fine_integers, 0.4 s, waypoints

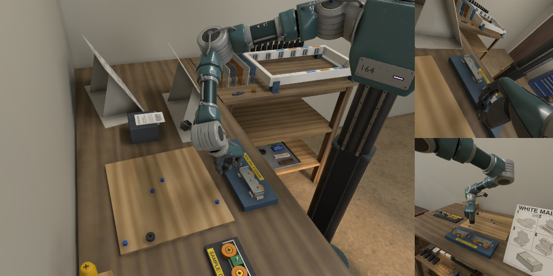R 369 -277 95, -1 0 -100, -100 4 1, 18, tips 14 30 124, 24 63 125, 6 64 125, -10 43 56, -22 42 51. Base. Camera 968 118 754, -63 -49 -60, -64 77 4
36886,-27668,9451,21766,-22642,-111,1836,1433,3022,12411,2378,6338,12526,572,6378,12467,-1008,4284,5565,-2195,4186,5068,0,0,0

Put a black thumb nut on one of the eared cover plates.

33364,-23404,9340,28639,-12878,-112,339,1573,3991,12210,2303,5821,12408,653,6006,12368,-1011,4274,5585,-2130,4118,5113,-6,-1,0
